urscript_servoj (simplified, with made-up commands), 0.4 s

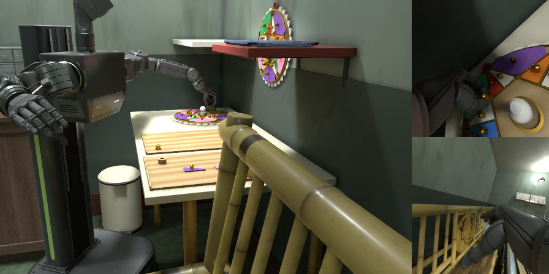R joints 114 125 -96 122 52 -37 61, 390 -575 259, 72 1 -69, 53 -65 54, 81, tips 13 -10 103, 18 89 104, 3 90 105, -11 90 102, -24 88 86. L joints 84 112 -100 83 93 -38 2, 304 710 53, 0 0 -100, -86 -52 0, 10, tips 13 -27 104, 20 -50 105, 5 -49 104, -9 -35 51, -18 -33 47. Torso joints 577. Base. Camera 815 -1084 437, -27 92 -29, 96 29 1
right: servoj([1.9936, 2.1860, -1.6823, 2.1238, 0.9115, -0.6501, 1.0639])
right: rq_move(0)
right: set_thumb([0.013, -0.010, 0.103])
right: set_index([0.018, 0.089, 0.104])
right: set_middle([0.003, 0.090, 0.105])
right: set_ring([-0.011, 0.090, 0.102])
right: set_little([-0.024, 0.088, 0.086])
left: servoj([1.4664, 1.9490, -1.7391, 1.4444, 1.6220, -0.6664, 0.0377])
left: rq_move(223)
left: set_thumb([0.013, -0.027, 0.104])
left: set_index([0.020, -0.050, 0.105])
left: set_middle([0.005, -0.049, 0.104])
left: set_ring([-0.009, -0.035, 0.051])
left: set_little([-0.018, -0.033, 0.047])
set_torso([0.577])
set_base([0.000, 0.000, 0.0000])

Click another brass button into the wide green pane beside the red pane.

left: servoj([1.4665, 1.9385, -1.7586, 1.4336, 1.6285, -0.6475, 0.0347])
left: rq_move(255)
left: set_thumb([0.014, -0.031, 0.103])
left: set_index([0.020, -0.048, 0.105])
left: set_middle([0.005, -0.047, 0.104])
left: set_little([-0.018, -0.033, 0.048])
set_base([0.000, 0.000, -0.0004])
